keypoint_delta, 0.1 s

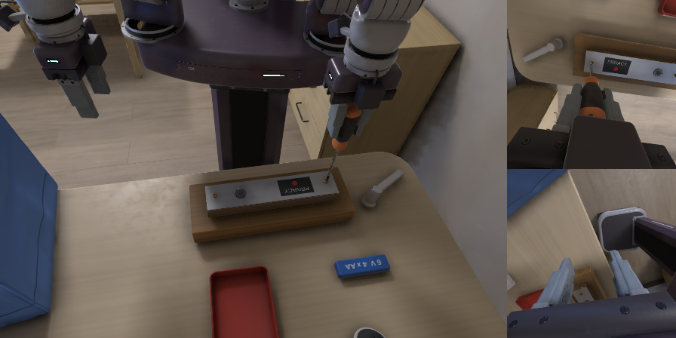R -268 374 442, 0 100 1, 5 -1 100, 52. L 165 385 395, 0 100 0, -99 0 -13, 30. Base. Camera 621, 2 79 62, 100 -2 0

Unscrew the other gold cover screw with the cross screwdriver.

R500500500 L500500500512501521489501478 B500500500
